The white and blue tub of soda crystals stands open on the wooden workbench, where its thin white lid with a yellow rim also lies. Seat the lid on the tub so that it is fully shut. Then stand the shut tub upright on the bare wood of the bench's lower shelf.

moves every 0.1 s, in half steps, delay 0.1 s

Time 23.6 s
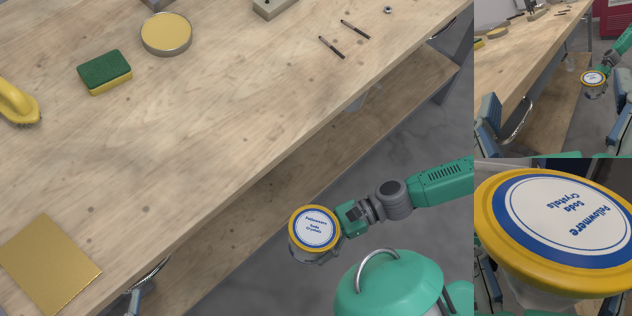C560 R541809373410530468467501594102e665759398 L478715308537518591593500463116e438715177

R464590514500514500500
R455586523501514498500
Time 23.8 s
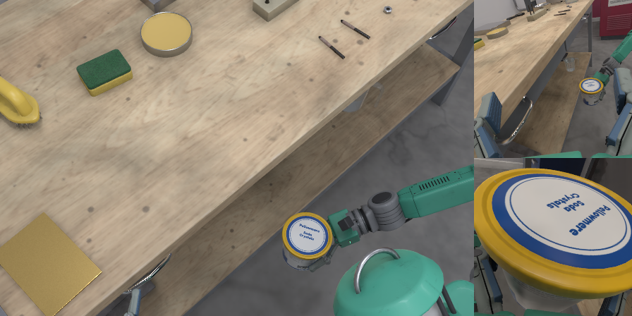C560 R538820374409530473472501596102e662769396 L478715308537518591593500463116e438715177

R446578531503514499500
R439570539502514501500
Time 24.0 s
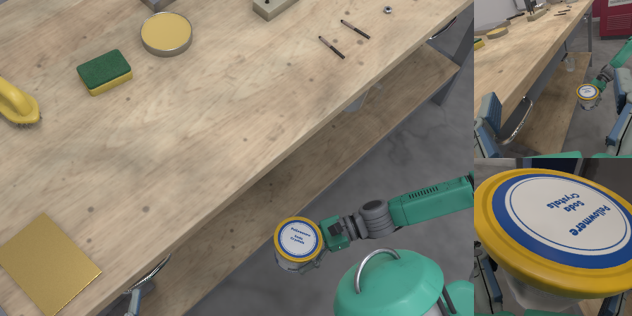C560 R532830377408531477476501597102e657777394 L478715308537518591593500463116e438715177

R433560545500514500500e439570482
R429552549500514500500
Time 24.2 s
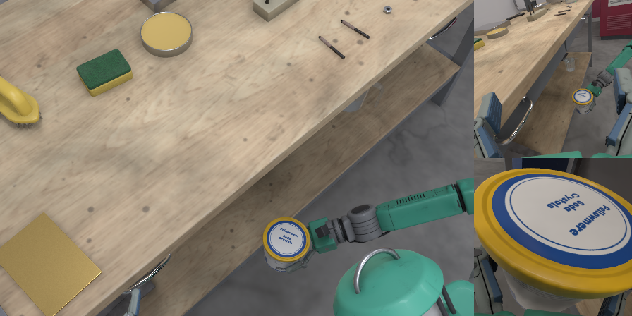C560 R527836380407530481480500598102e654781393 L478715308537518591593500463116e438715177

R427546553500514500500
R425544556500514500500
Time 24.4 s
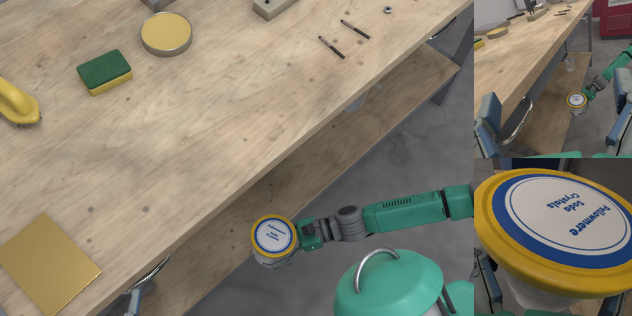C560 R518844386406530486486501599102e643791390 L478715308537518591593500463116e438715177

R423544555503512499500
R424546554502512501500
